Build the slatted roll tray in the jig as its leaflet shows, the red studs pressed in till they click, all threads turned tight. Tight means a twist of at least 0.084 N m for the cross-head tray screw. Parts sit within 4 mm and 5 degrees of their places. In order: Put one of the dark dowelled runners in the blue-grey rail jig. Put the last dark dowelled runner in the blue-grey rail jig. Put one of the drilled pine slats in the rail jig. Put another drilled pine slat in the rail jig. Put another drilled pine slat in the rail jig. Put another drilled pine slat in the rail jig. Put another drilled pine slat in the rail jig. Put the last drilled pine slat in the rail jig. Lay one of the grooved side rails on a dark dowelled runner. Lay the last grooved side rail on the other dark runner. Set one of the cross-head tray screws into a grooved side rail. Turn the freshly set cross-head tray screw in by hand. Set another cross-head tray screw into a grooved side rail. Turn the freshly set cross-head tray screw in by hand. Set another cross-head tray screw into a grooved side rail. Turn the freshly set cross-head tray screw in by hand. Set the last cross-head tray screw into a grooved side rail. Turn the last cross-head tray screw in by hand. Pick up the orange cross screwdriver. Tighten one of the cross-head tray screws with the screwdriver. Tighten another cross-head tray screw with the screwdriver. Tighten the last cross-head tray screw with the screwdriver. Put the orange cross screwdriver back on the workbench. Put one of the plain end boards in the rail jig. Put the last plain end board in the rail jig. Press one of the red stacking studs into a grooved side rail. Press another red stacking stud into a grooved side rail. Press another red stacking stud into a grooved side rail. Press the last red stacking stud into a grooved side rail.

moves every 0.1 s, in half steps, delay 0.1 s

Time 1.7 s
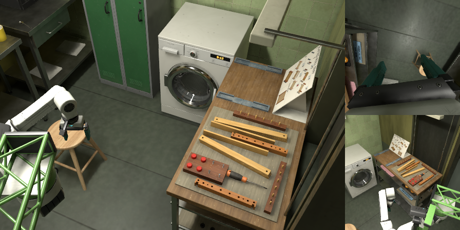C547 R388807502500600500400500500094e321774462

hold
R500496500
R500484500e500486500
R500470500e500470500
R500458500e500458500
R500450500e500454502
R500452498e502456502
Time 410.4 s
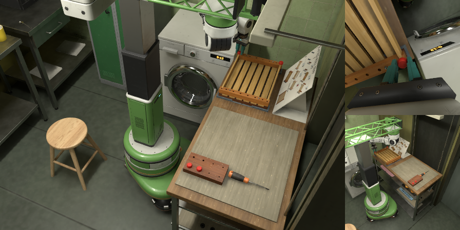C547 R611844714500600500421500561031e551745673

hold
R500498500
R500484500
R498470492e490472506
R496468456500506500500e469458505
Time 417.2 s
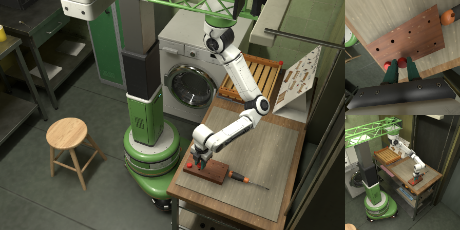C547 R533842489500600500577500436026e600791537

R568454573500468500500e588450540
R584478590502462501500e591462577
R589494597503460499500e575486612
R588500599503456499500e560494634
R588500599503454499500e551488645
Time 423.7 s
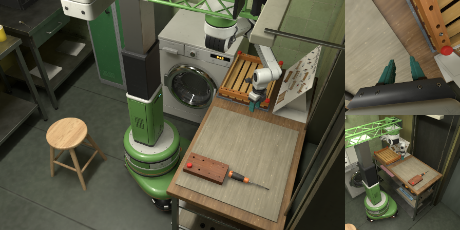C547 R609837576500600500577500564040e604754655

R404500411500560500500
R404500411500562500500
R405498413499564502500
R407498414499564502500
R408500415500566500500
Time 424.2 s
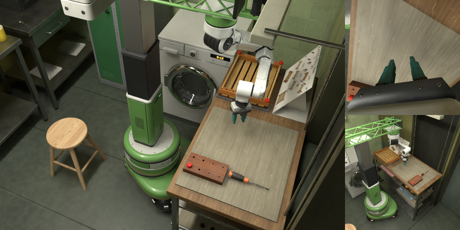C547 R584837553500600499599500513040e622769626

R407500414500566500500
R406500412500564500500
R405500413500562500500
R405500413500560500500
R405498413500558500500
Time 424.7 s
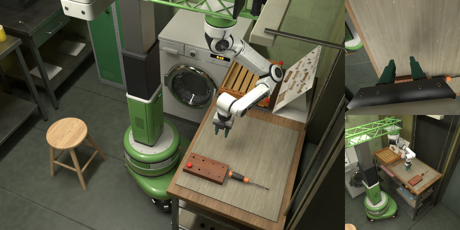C547 R560837530500600500590500455040e624785581

R404498411500556500500
R404500411500554500500
R404502411497548501500
R408506413497542501500
R418520423497534501500
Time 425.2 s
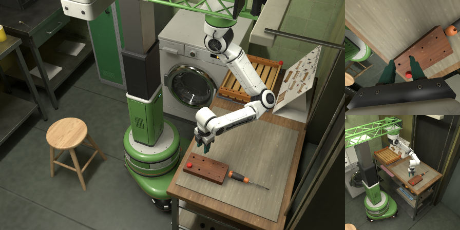C547 R534837507500600501557500418040e607790544

R432534434497524501500
R461540460497514501500e465498465
R485536482
R501522494
hold
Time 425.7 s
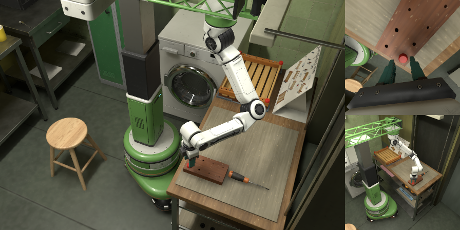C547 R520845494501600500540500408040e594790529

hold
hold
hold
R502510501
R502518501
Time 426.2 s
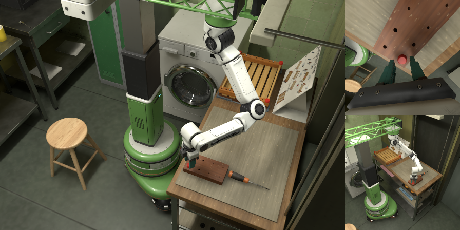C547 R520847493500600500540500408040e594790530

R502518501
R501512498
R500510500
R500510500
hold
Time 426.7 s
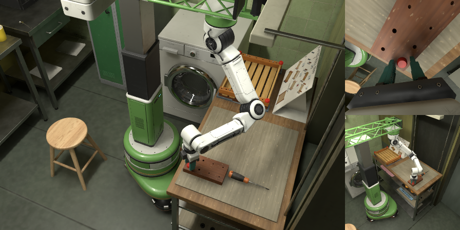C547 R520851493500600500540500408040e594791531

R500502500
hold
R499500502500500500460
hold
hold
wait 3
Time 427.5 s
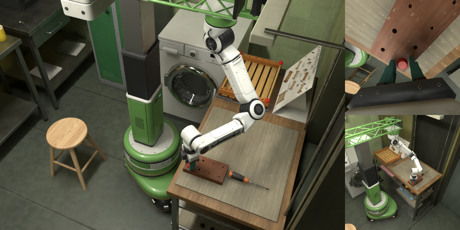C547 R520851493500600500540500408033e594791531

hold
hold
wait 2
R498484499
R502464501
R511438509500494500500
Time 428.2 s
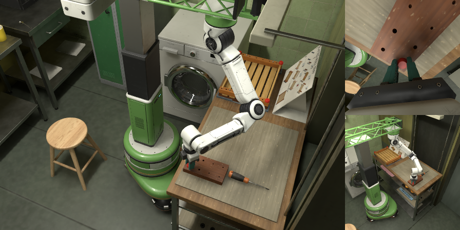C547 R520850493500600500540500408026e594791531

R526422523500488500500
R557432545500478500500e564472522
R583456568500468500500e595454540
R600478583502460501500e604456571
R604492587504458500500e594474605
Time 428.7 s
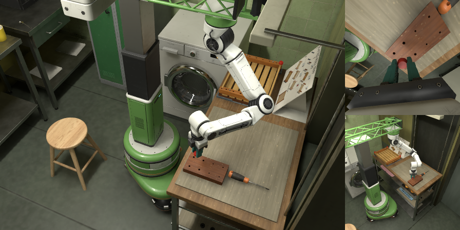C547 R531835502500600498554499416026e607785535

R603498589503460499500e583482626
R603500589503464499500e574474637
R602500586503464499500
R602502586503462499500
R604502587500456500500
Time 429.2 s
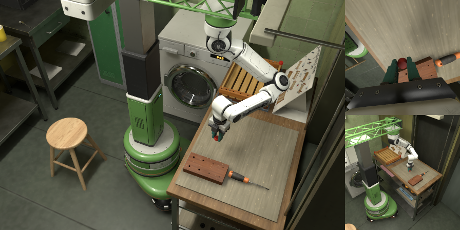C547 R558833525500600500579500439026e629777568

R601500585500448500500
R586500574500440500500e486468668
R573500565503436499500e466484647
R574500572503438499500e457470642
R578500588500444500500e449444649
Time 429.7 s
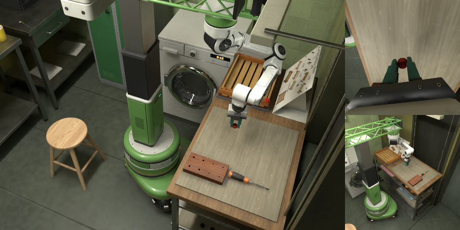C547 R582834545500600500599500484026e630767612

R570500605500446500500
R559498616500446500500
R540498624500448500500
R523500630500448500500
R501500631501448498500
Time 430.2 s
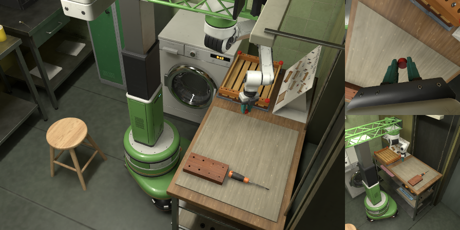C547 R599834573500600500594500534026e610750651

R483500630501448498500
R463498625500448500500
R447500620500450500500
R427500610502456501500
R415500601502464501500
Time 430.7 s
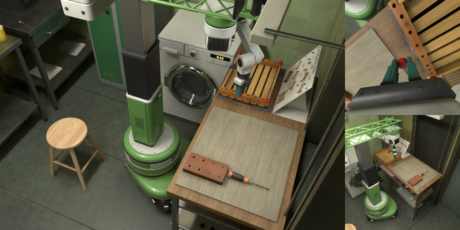C547 R593834606501600500568500573026e570732674

R411502587500474500500e334450497
R418508572500484500500e327480481
R444520543500492500500e373514478
R475530518e440530488
R495522504e488522497
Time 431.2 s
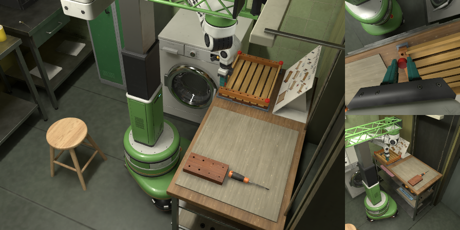C547 R573836627500600500551500586026e530722673

Re499506502
R500500500
hold
hold
R500504500
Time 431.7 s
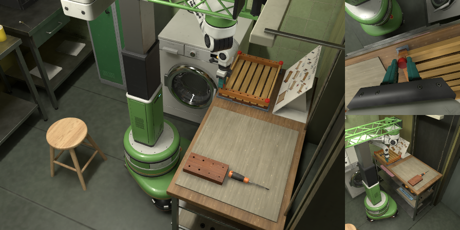C547 R572839628500600500551500586026e528725672

R499508502
R499514502
R500518500
R501520498
R500520500
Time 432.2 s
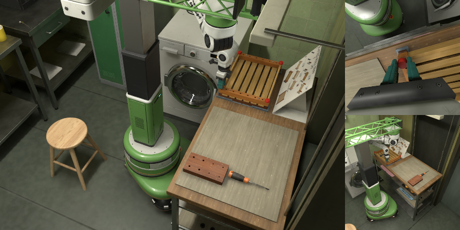C547 R572842628500600500551500586026e528728672

R500516500
R500514500
R500516500
R500520500
R500522500
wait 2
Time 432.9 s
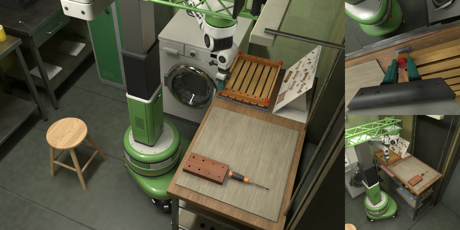C547 R572844628500600500551500586026e529730672

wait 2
R500512500
R500504500
R500496500
R500492500
R500490500
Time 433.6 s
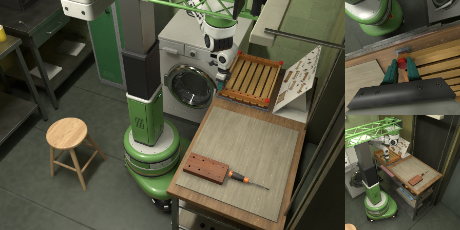C547 R572844628500600500551500586026e529730672

hold
hold
hold
hold
R500500500
R500502500500500500514
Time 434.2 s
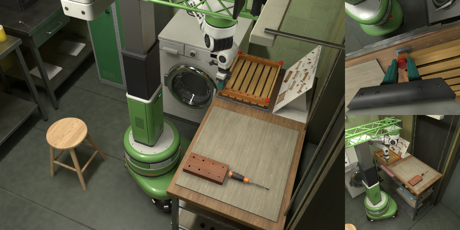C547 R572844628500600500551500586026e529730672

hold
R500498500
hold
hold
hold
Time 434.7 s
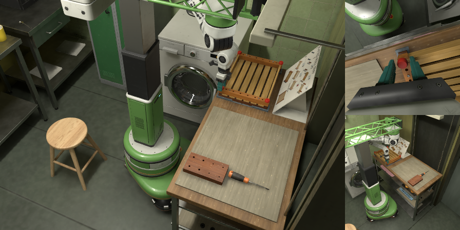C547 R572844628500600500551500586040e529730672

R500498500
R500484500
R501464503
R508436518
R516416540e497402493
R526414562e479402485
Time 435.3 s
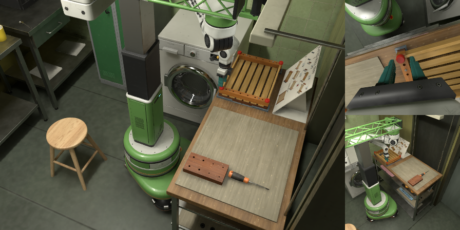C547 R573834630500600500551500586040e529722672

R530426574e466424480
R526454562e474460485
R517482538e479494492
R508496518
hold
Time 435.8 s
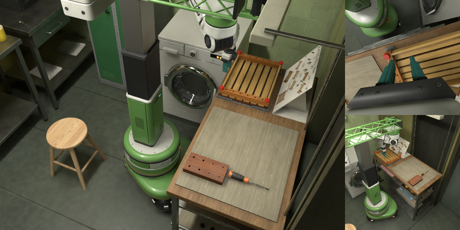C547 R579821644500600500551500586040e524707669

hold
hold
hold
hold
hold
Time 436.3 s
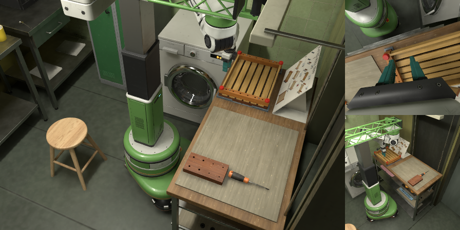C547 R579821645500600500551500586040e523707669

hold
hold
hold
hold
hold
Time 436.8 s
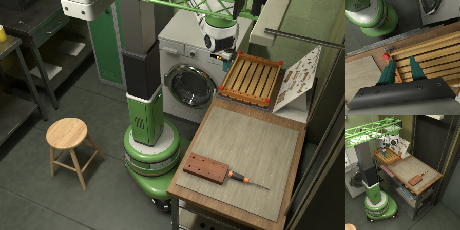C547 R579821645500600500551500586040e523707669

done
